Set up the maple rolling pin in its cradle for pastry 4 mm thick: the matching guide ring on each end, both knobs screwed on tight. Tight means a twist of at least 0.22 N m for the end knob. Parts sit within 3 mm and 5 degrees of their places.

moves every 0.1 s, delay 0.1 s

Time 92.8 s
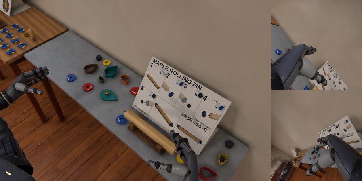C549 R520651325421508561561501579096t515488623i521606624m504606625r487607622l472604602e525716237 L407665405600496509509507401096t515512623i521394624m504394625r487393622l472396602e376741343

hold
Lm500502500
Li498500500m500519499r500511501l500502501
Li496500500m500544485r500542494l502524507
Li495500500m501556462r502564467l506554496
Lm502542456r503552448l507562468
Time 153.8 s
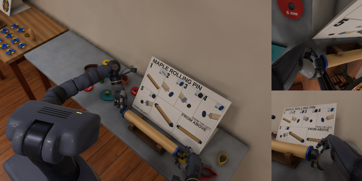C549 R551732358468564570561457567029t515516624i515577625m507544574r490541565l479539559e546718228 L485733419507521403480405478029t515483624i515423626m506456574r490460566l479460559e408704417

hold
hold
hold
R500500501499500501500t500508500i500492500 Lt500491500i500509500
Rt500512500i500488500 L500500499501501500500t500488500i500512500
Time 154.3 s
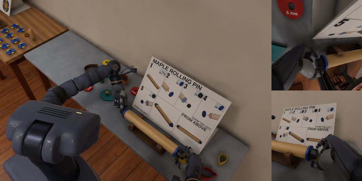C549 R551733358468564570562458567028t515517624i515576626m507544574r490541565l479539559e546718228 L485733419507522403479405477026t515482624i515425626m506456574r490460566l479461559e408704417

R500500500498500501500t500512500i500489500 L500500500502501499500t500492500i500509500
R500499500498500502500t501504499i501497499 L500500500502500498500t501493498i501507498m500500499r500500499
R500499501496500504500t501514496i502487496m500500497r500500498l500500498 L499499499504500496500t501482495i502517494m500500497r500500497l500499498
R501499502492500507500t503524492i504477491r500500497 L499498499507500494500t502472491i504526490l501500497
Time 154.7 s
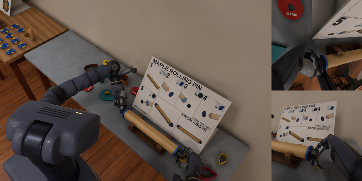C549 R550733358466565567563463568020t515522624i516569625m507544574r490541565l479539559e548717229 L485733418507525403476406474019t516477624i515431625m506456573r490460565l479461559e407704417

R502499502486500513500t503526492i503476492m500500497l501500497 L499497499512500489500m500500497r500500497l501499497
R503499503480500518500t503529491i503474491m500500497r500500497 L499497499517500484500t502472491i504527490m500500497r500500497l501499498
R503499503477500521500t504530491m500500497r500500497l501501498 L498496499520500481500m500500497r500500497l501500498
R504499503475500522500i504476492m500500497l500500498 L498496499521500480500m500500497r500500497l500500498
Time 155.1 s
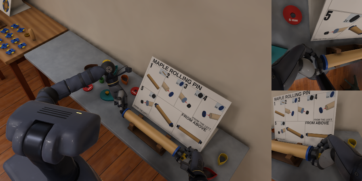C549 R551733358449570549568498573019t514522624i515567625m507544569r490541561l479540556e559711237 L485733418514545412458422454018t516476624i516431625m506456569r490460561l479460556e395703414

R504500503475499523500m500500497r500500497l500500498 L498497498521500480500
R503501503475499523500 L497497498521500480500m500500497r500499497l500500498
R503501503475500523500m500500497r500501497l500501498 L497497498521500480500e461488486
R503501504475500523500 L497498497521500480500m500500497r500499498l500499498
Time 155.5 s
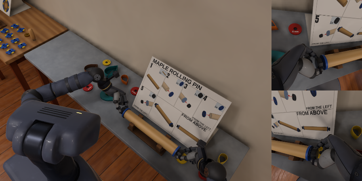C549 R551733358425562524560547565019t515522624i517568625m507544566r490541559l479540554e566709252 L485733418530564429439456434018t516476624i516431625m506456566r490460558l479460553e379700409

R503501504475499523500i502475491m500500497r500501498l500501498 L497498497521500480500
R503501503475499522500 L497498497521500480500m500499498r499499499
R502501503476500522500 L497499497521500480500
R502502503478500520500t505529490m500501499r500501499l500501499 L497499497519500481500m500499499r499499499l500499499
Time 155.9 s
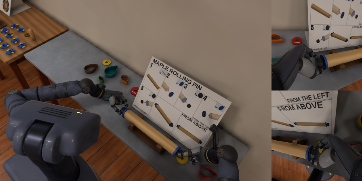C549 R551733359408538504537584540019t514523624i516568625m507544563r490541557l478541552e569708268 L484733418550571451432498427018t516476624i515431625m506455563r490459557l478459552e366695402

R502502502483500515500 L497499497514500486500
R501500502489500510500 L498500498509500491500
R501500501495500505500 Lr500498499
L499499499501500499500
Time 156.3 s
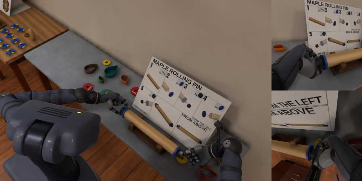C549 R551733359403523498522595524019t515524624i516569625m507545563r490542556l478542551e569708276 L484732417561570462433519428018t515476624i515430625m506455563r490458556l478458551e362694399

hold
hold
Rt504521494i502480494 Lt501480494i503521494
R501499502503500499500t501507499i500493499 L499500500498500501500t500493499i501507499
R501498501506500495500t500499500i500501500 L500500501495500504500t500501500i500499500
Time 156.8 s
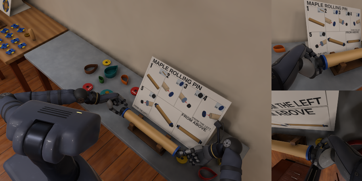C549 R551733359403524498523594525019t515523624i516570625m507545563r490542556l478542551e569708276 L484732417560570462433518428019t515476624i515429625m506455563r490457556l478458551e362694399

R500498501510501491500t500498500i501502500 L501499502491500508500t500502500i500498500
R500498500517501485500t500497500i501502500 L502500503485499514500t500503500i500497500
R499497499524500478500t501496500i501503500 L502501504479499519500t500504500i500496500
R498497497528500474500t501494500i500505500m500499505r500500503l501498502 L503501504476500522500t500506500i500495500m500501505r500502503l501502502
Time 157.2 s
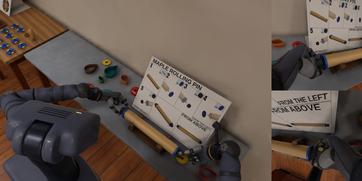C549 R551733359411544507542578546025t515520624i516573626m507545563r490542556l478542551e569708266 L484733418547570447433490426024t515480624i515426625m506455563r490457556l478458551e367696403

R498497496529500474500t500495500i499504500m500499506r500499504l500499503 L503501504475500524500t501505500i500497500m500500506r500501503l501503503
R497497496530500474500t500498500m500500506r500498507l501498506 L503502503474500524500t500503500i500499500m500500506r500502506l500501504
R497498496530500473500m499500506 L503502503474500524500t500501500m500500506r500501503l500501503
R496499496530501473500t500501500m499500505r500500504l500500503 L503503503475501524500t500499500m500501505r500503504
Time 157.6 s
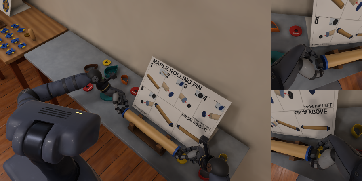C549 R551733359434568532564529570030t515516624i515577626m507544570r490540563l479540557e564709246 L485733418525557422445441440030t515484624i515423625m506456570r490459561l478460555e384701411

R496499496530501474500m500499504r500500502l500500502 L502503503475501524500m500501504r500502503l500500502
R496499497529500475500r500500502l500500502 L502504502475500523500r500501503l501500502
R496501497527500476500m500500501 L501504501477500522500
R497502497520500482500m500500501r500500502 L501503500483501516500r500499502l501500502
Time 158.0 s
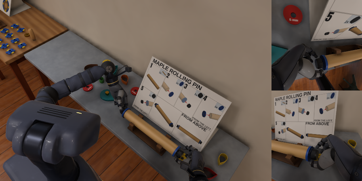C549 R551732358461568562565473571029t515516624i515577626m506543574r490540565l479540559e553714231 L485733419509530405471409469028t515483624i515423625m506457574r490461564l479461557e403703417

R498502498513500489500 L500502500490501510500
R500502499506501495500 L500502500496500505500l500500502
L500501500499500502500
hold
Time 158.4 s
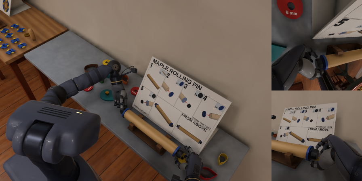C549 R550732358468564570561458567029t515516624i515577626m506543574r490540566l479540559e547717228 L485734418506521403480405478028t515483624i515423625m506457574r490460566l479461559e408704417

R501500500500500500500
hold
R500500500t500504500i500496500 Lt500496500i500504500
R500500500500500501500t500512500i500488500 L500499500501500499500t500488500i500512500
R500500500499500501500t500512500 L500499500501500498500i500512500
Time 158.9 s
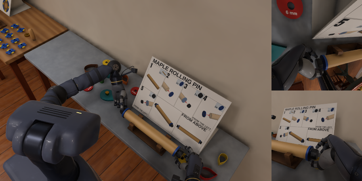C549 R550732358468564570561458567023t515520624i515573626m506543574r490540566l479540559e547717228 L485733418506522403480405477023t515479624i515427625m506457574r490460566l479461560e408704417

R501500500499500501500t500502499i500497499 Lt500497499i500503499
R501500501498500502500t500511497i501491497m500500498r500500498l500500499 L500500500501500499500t501488497i502512497m500500498r500500498l500500498
R501500501496500504500t502521494i503481493m500500497r500500497l500500497 L500500499504500497500t502478493i504522492m500500497r500500497l501500497
R501499501492500507500t502528492i503476492l501500497 L499499500507500493500t502473492i504526491m500500497
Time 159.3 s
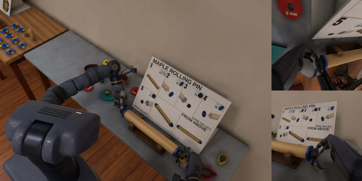C549 R551733358466565567563463568020t515522624i515568625m506543573r490540565l478540558e549716229 L485733418507525403477406474019t515477624i515430625m506457572r490460564l478461558e407704417

R502499502486500513500m500500497r500500497 L499497499512500488500t502471491i504527491m500500497r500500497l501499497
R503499503480500519500t503529491i503475492m500500497r500500497l501501498 L499496499517500484500m500500497r500500497
R504499503476500522500m500500497l500500498 L499496499520500482500m500500497l500500498
R504500503474500523500t504530491i504476492m500500497r499500497l500500498 L498496499521500481500m500500497r500500497l500500498
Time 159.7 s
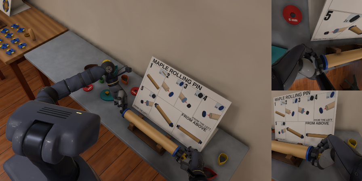C549 R551733358448570549568499573019t514522624i515567625m507544569r491540561l479540555e560710237 L485733418514544411458422454018t516476624i516430625m506457569r490460561l479460555e395703415

R504500503474500523500m500500497r499500497l500500498 L498497498521500480500
R504501503475499523500 L498497498521500480500m500500497r500499497l500499498
R503501503475499523500m500500497r500501497l500501498 L497497497520500480500
R503502503474500523500 L497497497520500480500
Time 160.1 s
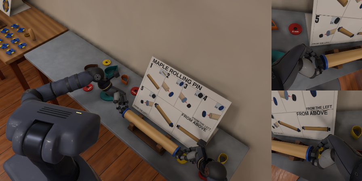C549 R551733359425562523559548565019t514522624i515568625m507544566r490540558l479540553e567708252 L485733418530563429439455434018t516476624i516430625m506456565r490459558l478460553e379700409

R503502503474500523500 L497498497521500480500t502473491m500499498r500499499l500499498
R502502503475499523500m500501498r500501499l500501499 L497499497521500481500e470484486
R502502502475499522500 L497499497520500481500
R502502502477500521500 L497499497518500482500m500499499r499499499
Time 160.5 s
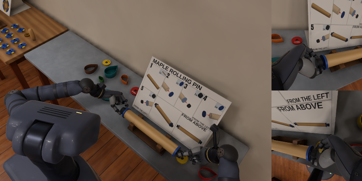C549 R551733359407537504536585540019t514523624i515568625m507544563r490542557l478542551e569707269 L484732418550571450432496427018t516476624i516430625m506455563r490459557l478459551e366694403

R501501502483500516500r500501499 L498499498514500486500
R501501501489500510500 L498499498509500491500
L499499499504500495500
R500499501499500501500
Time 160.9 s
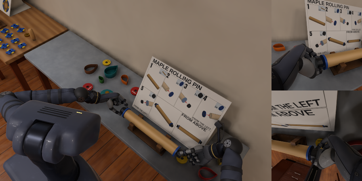C549 R551733359402522498521595523019t514523624i515569625m507545563r490542556l478542551e569707277 L484732417560570461433517428019t516476624i516430625m506455563r490458556l478459551e362693399

R500499501500500500500 L500500500500500500500
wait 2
Rt503521494i503480494 Lt502480494i502521493r500499500
Rt501507499i501493499 Lt500493499i500507499
Rt500499500i500501500 Lt500501500i500499500r500501500
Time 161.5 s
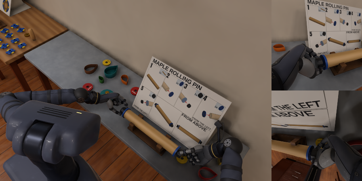C549 R551733359402522498521595522019t514523624i514569625m507545563r490542556l478542551e569707277 L484732417560570461433517427019t516476624i516430625m506455563r490458556l478459551e362694399

Rt500498500i500502500 Lt500502500i501498500r500501500
Rt500497500i500503500 Lt501502500i501497500
R500500500t500496500i500503500 Lt500503500i500496500
Rt501495500i501506500m500499505r500500503l501498502 Lt500506500i500495500m500501505r500500503l500501503
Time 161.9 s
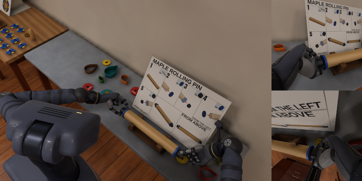C549 R551733359402522498521595523023t514520624i514573625m507545563r490542556l478542551e569707277 L484732417560570461433517427023t516479624i517427625m506455563r490458556l478459551e362693399

Ri501504500m500500506r500499504l500499503 Lt499504500i499497500m500502507r500501504
Rt501498500m500501507r500498507l501498506 Lm500502507r500501508l501502506
Rm500500506r500500504l500500504 Lm500500506l501501503
Rm500499505r500500504l500500502 Lm500500505
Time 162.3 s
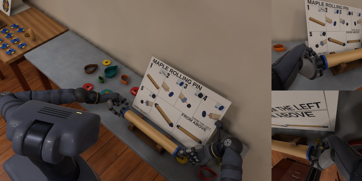C549 R551733359402522498521595523030t515516624i515577625m507545570r490541561l479540556e569707277 L484732417560570461433517427028t515483624i516423625m506457570r490460562l478460555e362693399

Rr500500502l500500502 Lr500500502l500500502
Ll500500503
Rr500500502 Lr500500501l500500502
Rm500500501r500500502l500500501 Ll500500502
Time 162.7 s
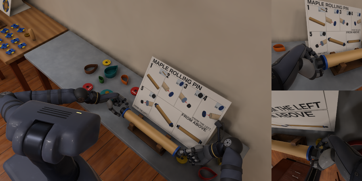C549 R551733359402522498521595523029t515516624i515577625m507543573r490541564l478540558e569707277 L484732417560570461433517427029t515483624i516423625m506457574r490460565l478461558e362693399

hold
Rr500499501 Ll501500501e500512493
Rl501499501 Le501526485
Le504534480
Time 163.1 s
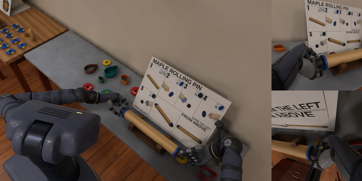C549 R551733359402522498521595523029t515516624i515577625m507543574r490540566l478540559e569707277 L484732417560570461433517427029t515483624i516423625m506457574r490460566l479461559e362699396

Le507536478
Le510536477
Le513536477
Le516535476
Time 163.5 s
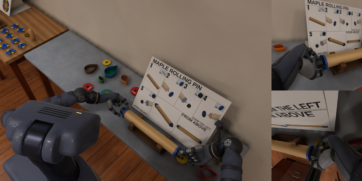C549 R551733359402522498521595523029t515516624i515577625m507543574r490540566l479539560e569707277 L484732417560570461433517427029t515483624i516423625m506457574r490460566l479461560e366714387

Le520534476
Le523533476
Le521526480
hold
